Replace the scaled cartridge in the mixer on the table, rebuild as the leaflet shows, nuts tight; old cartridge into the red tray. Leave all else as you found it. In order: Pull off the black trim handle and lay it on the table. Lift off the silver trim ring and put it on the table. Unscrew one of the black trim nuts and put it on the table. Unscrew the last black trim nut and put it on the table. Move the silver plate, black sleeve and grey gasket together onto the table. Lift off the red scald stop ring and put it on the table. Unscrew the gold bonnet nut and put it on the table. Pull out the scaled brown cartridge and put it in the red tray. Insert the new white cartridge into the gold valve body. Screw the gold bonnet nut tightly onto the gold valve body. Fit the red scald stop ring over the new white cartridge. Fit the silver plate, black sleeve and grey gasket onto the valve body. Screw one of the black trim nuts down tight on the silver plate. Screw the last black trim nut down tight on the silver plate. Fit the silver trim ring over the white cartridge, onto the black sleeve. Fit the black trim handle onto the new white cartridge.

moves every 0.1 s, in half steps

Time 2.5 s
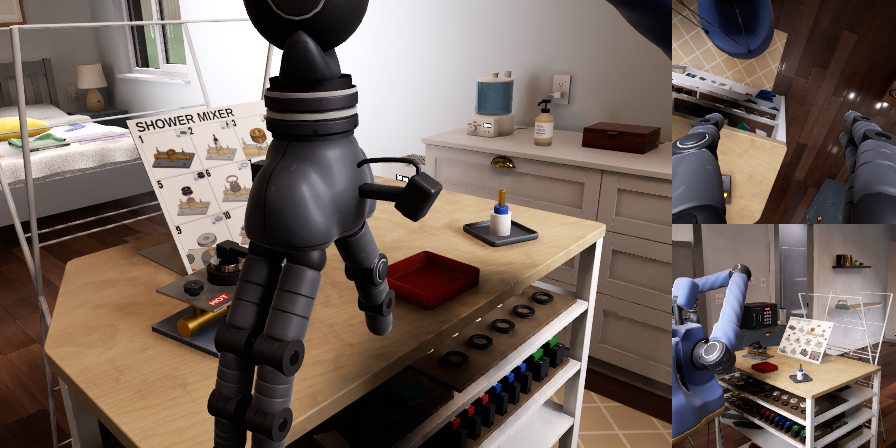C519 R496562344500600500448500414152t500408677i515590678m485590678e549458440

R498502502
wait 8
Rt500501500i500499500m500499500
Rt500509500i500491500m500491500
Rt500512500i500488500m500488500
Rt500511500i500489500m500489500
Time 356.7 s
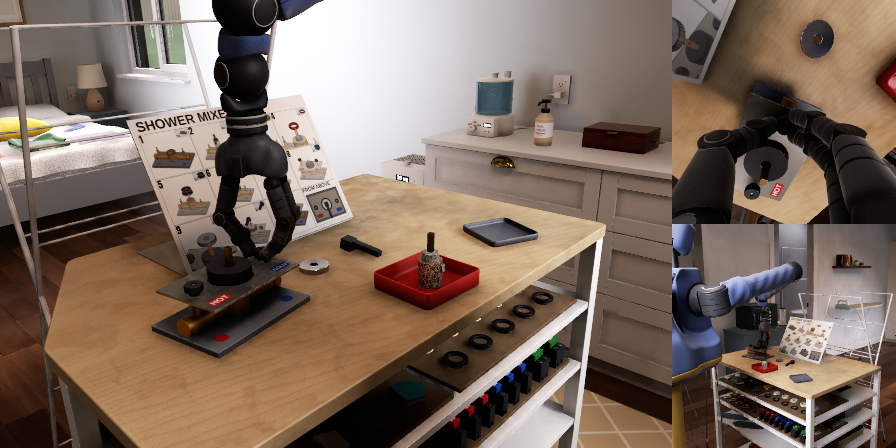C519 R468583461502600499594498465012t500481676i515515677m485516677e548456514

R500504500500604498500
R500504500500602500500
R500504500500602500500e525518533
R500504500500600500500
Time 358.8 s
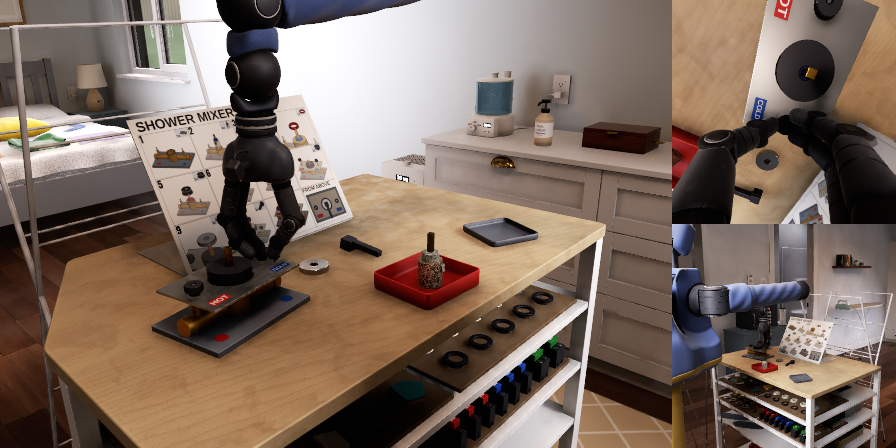C519 R469583461497600501407497537012t500482676i515516677m485517678e552481523

hold
hold
hold
R496504500500496498500t500509497i500493498m500494498e510478510
R496502502500494498500t500502499i500498499m500499499e508462506
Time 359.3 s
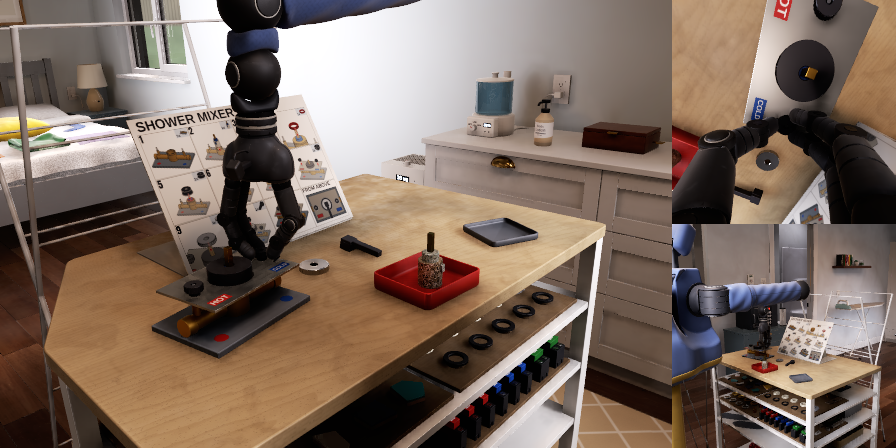C519 R469583461498600501407497536012t500482676i515516678m485517678e552481523

R496498502500488500500t500499500i500501500m500501500e510448506
R496492502500480500500t500498500i500502500m500503500e516466515
R496488502500470500500t500497500i500503500m500504500e514478512
R496490500500460500500t500497499i500504499m500505500
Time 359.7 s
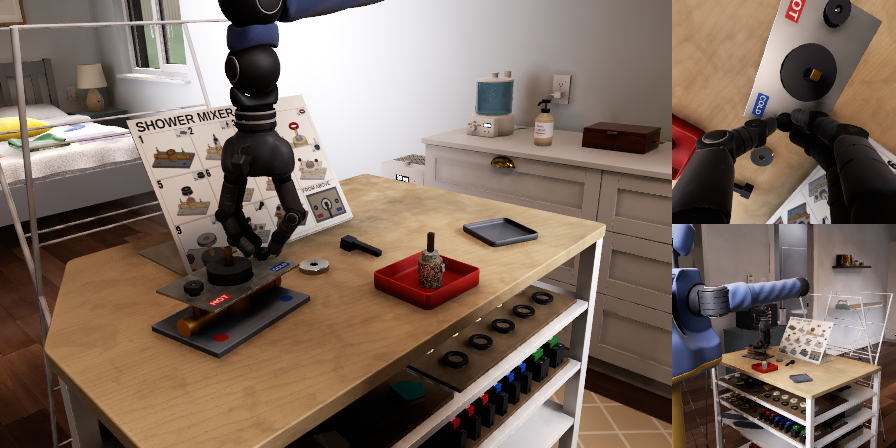C519 R469581461497600501403497524017t500479677i515518678m485519678e553477523

R496496498500436498500t500497500i500504500
R496500500500414498500t500497500i500504500
R494504500500404500500e514460510
R496504502500400500500m500501500
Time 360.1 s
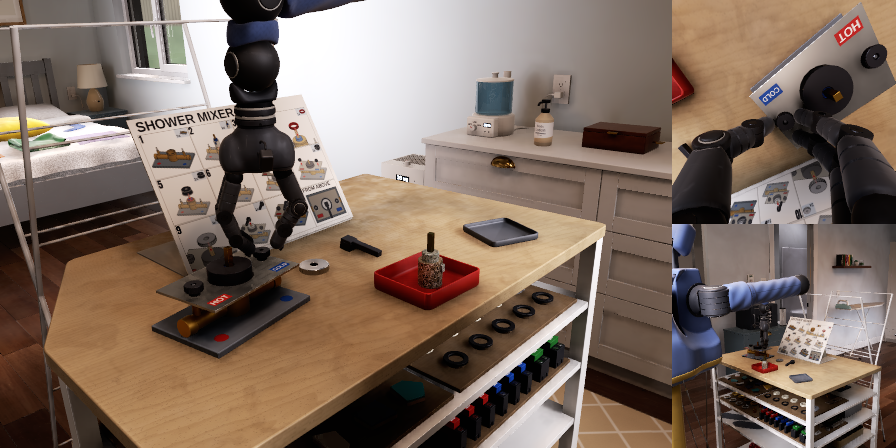C519 R469580461497600499405497468024t500476676i515523678m485522678e553473523

R496502500500400500500
R496504500500402498500e510454502
R494504500500402498500
R494504500500402500500
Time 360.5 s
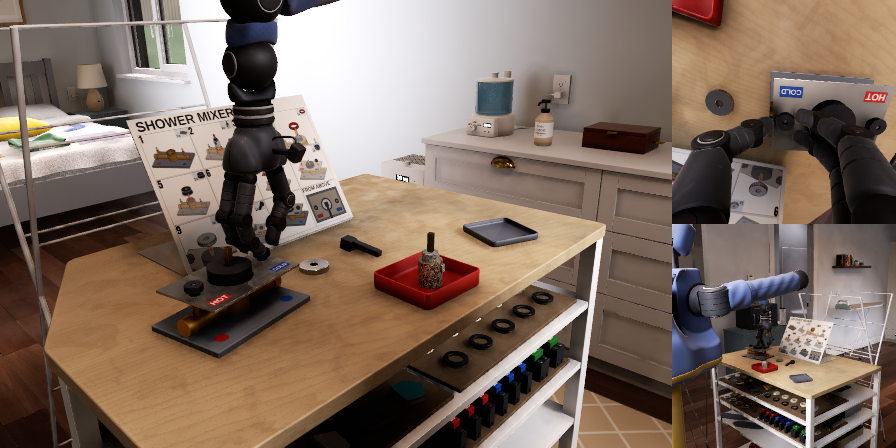C519 R469580461499600498451498413026t500475677i515523678m485523678e552467521

R494502500500402500500e510450500
R496502500500400500500
R494504498500400500500
R494504500500400498500e504446490
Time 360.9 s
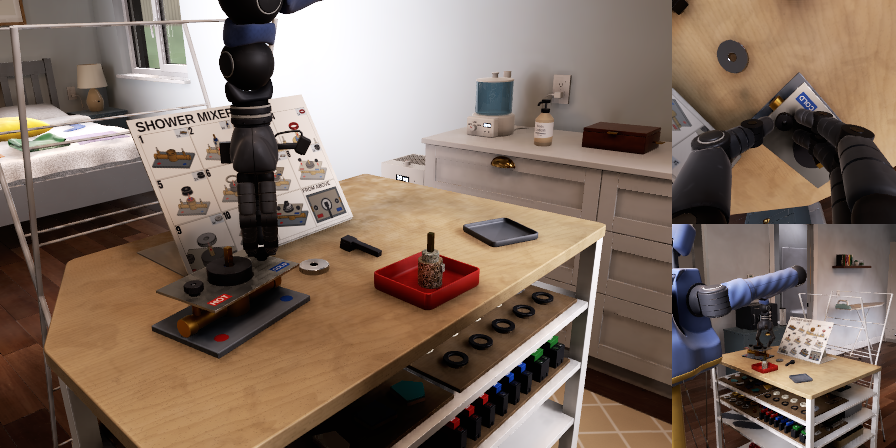C519 R468580461500600497522497402026t500475677i515523678m485523678e551460519

R494504500500398498500
R494502498500398500500
R496504498500396500500e506440486
R496502500500396500500
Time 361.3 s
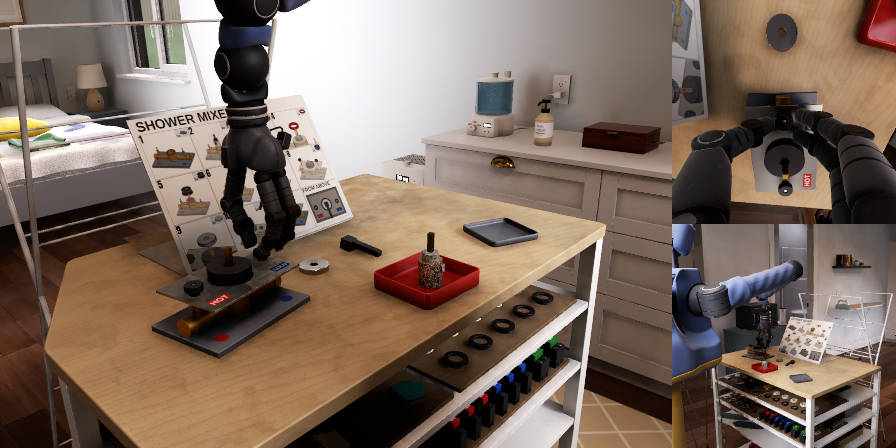C519 R468580461502600498583497444026t500475677i515523678m485523678e548452513

R496504496500396500500
R496504498500396500500
R496504498500398500500e507436478
R496504498500396500500
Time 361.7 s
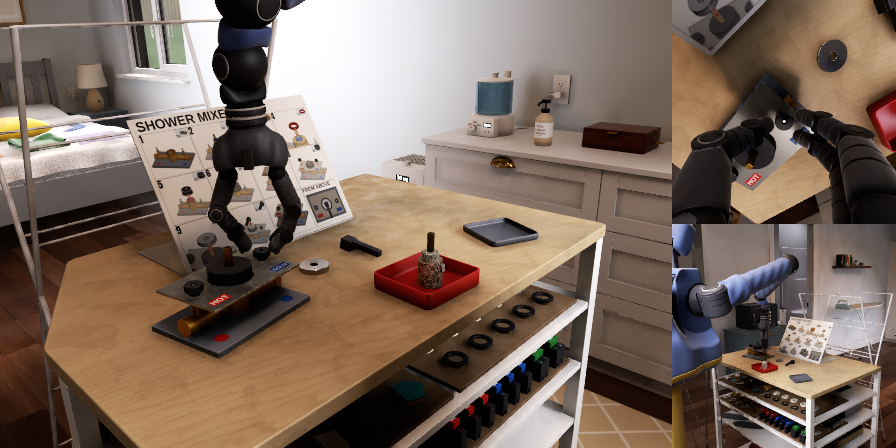C519 R468580461503600500600497507026t500475677i515523678m485523678e546444507

R496504498500392500500
R496502498500392500500
R498502498500392500500e511430470
R498504498500392500500
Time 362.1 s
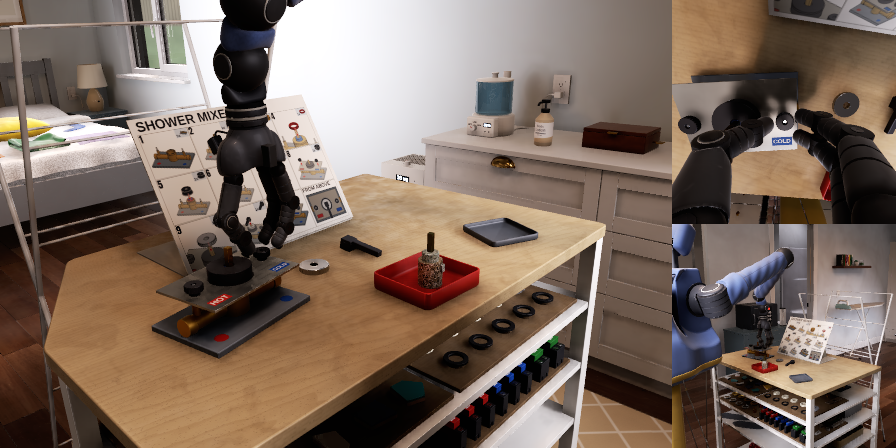C519 R468580461502600502558497582026t500475677i515523678m485523678e545435500

R500504498500392500500
R498504500500392500500
R498502502500390500500
R498512502500408498500e515454484
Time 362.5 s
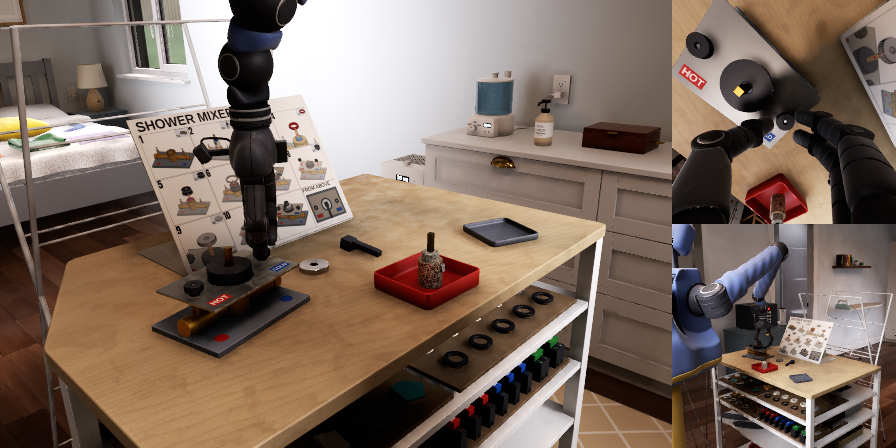C519 R469580460499600503481497598026t500475677i515523678m485523678e544426493

R498522500500436500500e514488512
R496524500500466500500e515504529
R496514502
R496504500500498500500
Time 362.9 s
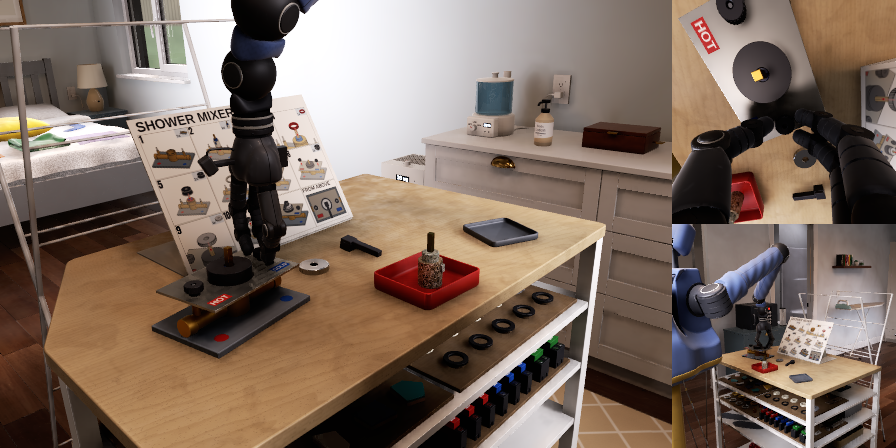C519 R469583461499600502452497588026t500475677i515523678m485523678e544429495

hold
Rt500501500
Rt500505500i500496500m500496500
Re517486517
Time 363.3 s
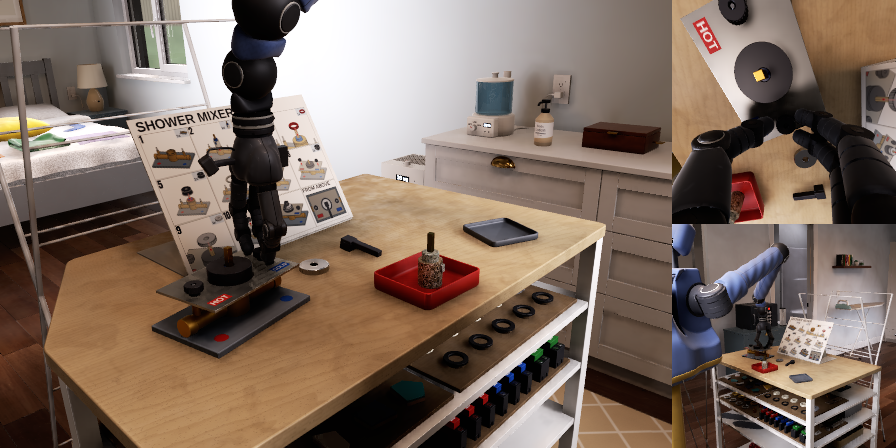C519 R469583460498600502452497588024t500476677i515523678m485523678e544429495

Rt500505500i500496500
Rt500505500i500496500m500496500
R496504500t500500499i500496500m500496500
Rt500500499i500496500m500496500
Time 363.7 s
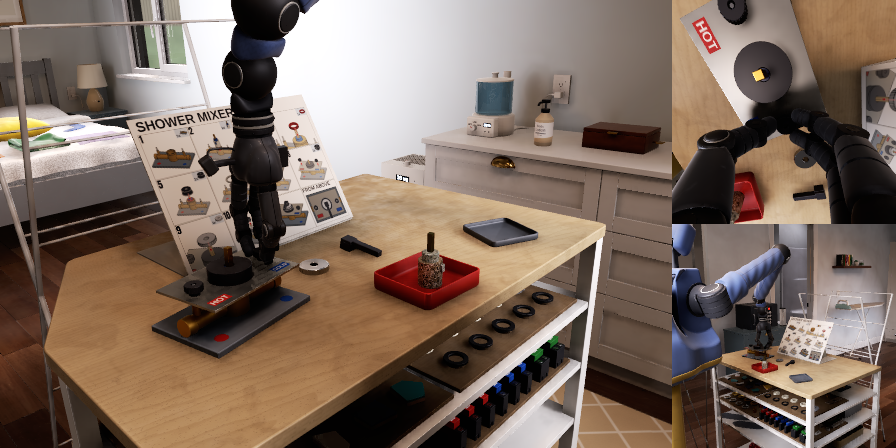C519 R469583460498600502452497588016t500480677i515518678m485518678e545431496

Rt500502499i500499500m500501500
Rt500509498i500497499m500497499
Rt500515495i500493497m500493497
Rt500516494i500490496m500490496
R494504500500528500500e517502529
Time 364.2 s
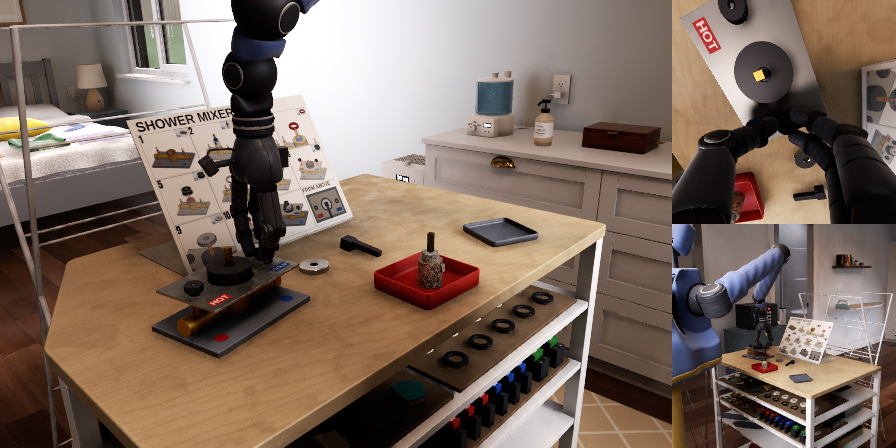C519 R469583460499600502454497589012t500482676i515517678m485517677e544431496

R494504500500570500500i500490496
R494504500500600500500i500490496
R494504500500608498500
R494504500500608498500
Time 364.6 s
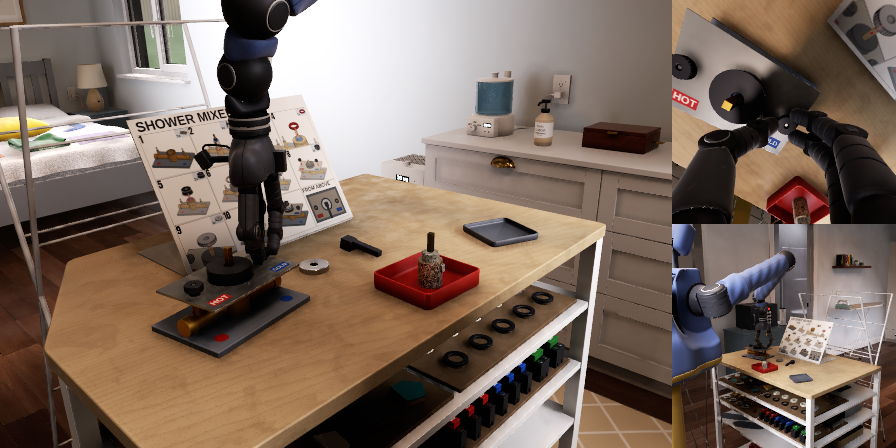C519 R468583460501600502523498597012t500482676i515517677m485516677e545440503

R494504500500608500500
R496504500500610500500
R496504502500608500500e519516533
R496504502500606500500
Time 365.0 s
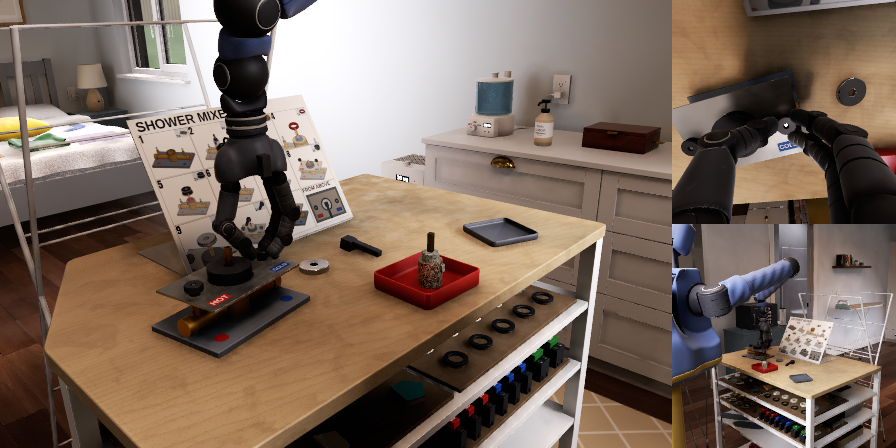C519 R468583461502600501586498552012t500482676i515517677m485516677e546449509

R498504500500606498500
R498504500500600498500
R498504500500592500500e519502525
R498504500500588500500
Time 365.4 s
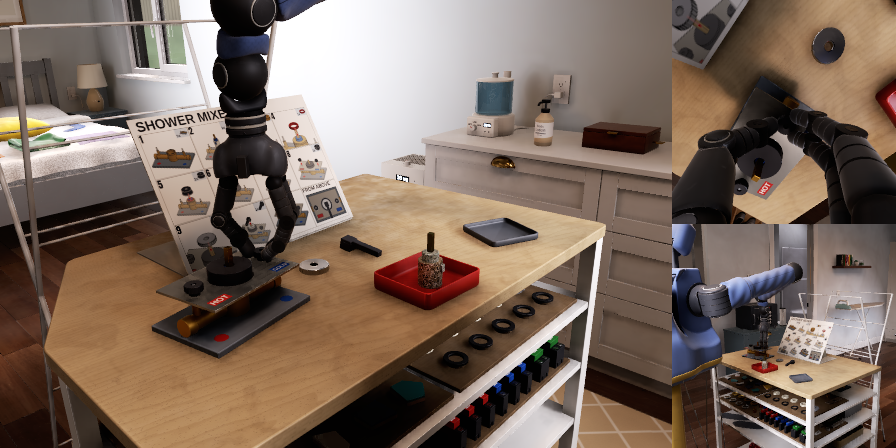C519 R468583461502600499599498483012t500482676i515516677m485516677e547456514

R500504500500594498500e521504527
R500504500500600498500
R500504500500602498500
R500504498500604500500
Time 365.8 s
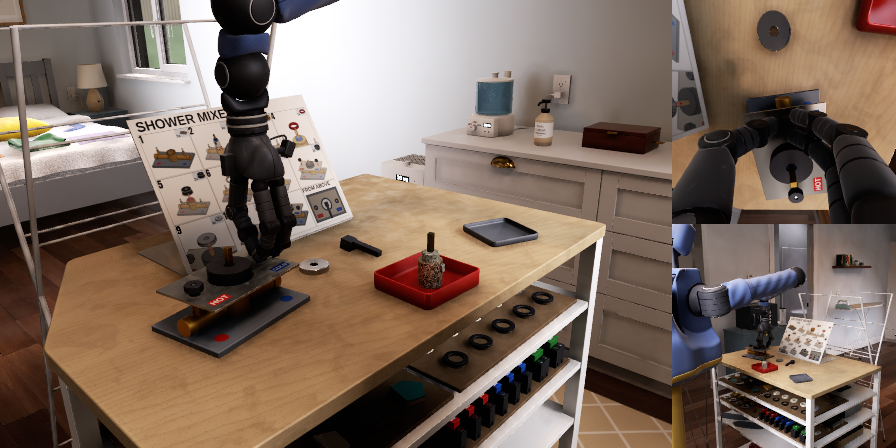C519 R468583462502600498562497421012t500482676i515516677m485516677e549463517

R500504498500602500500e523514529
R500504498500600500500
R500504496500598500500
R500504496498598500500
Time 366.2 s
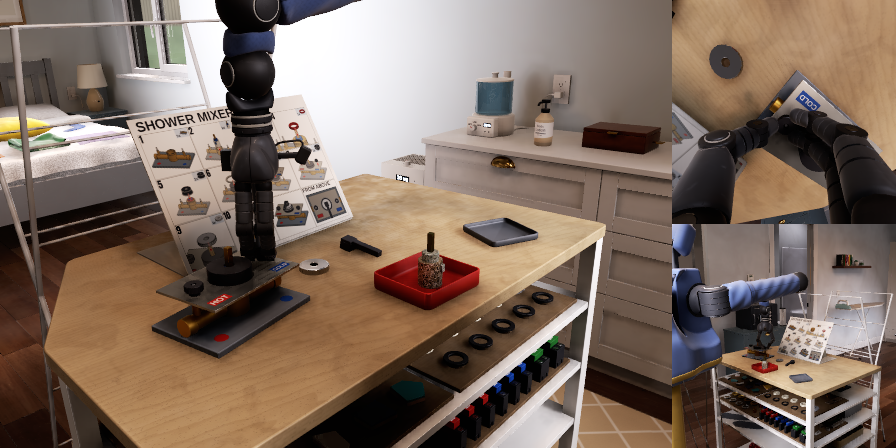C519 R468583462499600498493498400012t500482676i515516677m485516677e551470521

R500504496498598500500e519514523
R500504496500598498500
R498504494500598498500
R498502494500598500500e517510521
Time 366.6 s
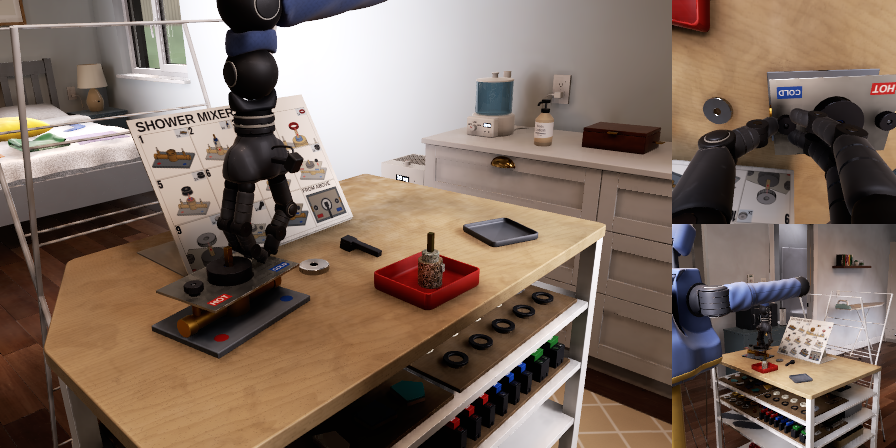C519 R469583462499600499428498430012t500482676i515516677m485516677e552476523

R498504494500598500500
R496504494500592500500
R496504494500588500500e512498512
R496502496500590500500e512486512
